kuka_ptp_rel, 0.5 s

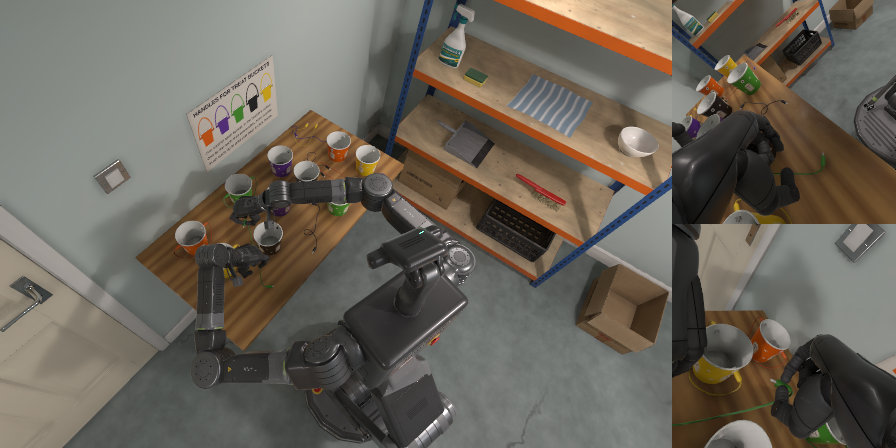R joints 90 1 -90 61 77 -42 15, 596 158 987, 12 13 -98, 63 75 18, 0, tips 18 35 107, 19 54 108, 7 45 62, -10 43 56, -22 42 50. L joints 52 48 -40 97 96 -89 -48, 437 210 945, -6 0 -100, -4 100 0, 12, tips 17 -28 107, 18 -66 107, 6 -43 74, -10 -40 66, -21 -38 59. Torso joints 301. Base. Camera -107 376 2143, 38 -36 -85, -60 -80 7

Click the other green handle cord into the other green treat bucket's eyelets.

R: PTP_REL {A1 -0.22, A2 0.07, A3 0.03, A4 -0.09, A5 0.13, A6 0.07, A7 -0.48}
L: PTP_REL {A1 0.20, A2 -2.13, A3 -1.10, A4 0.37, A5 -1.72, A6 0.92, A7 1.79}
L: GRIP(12.1)
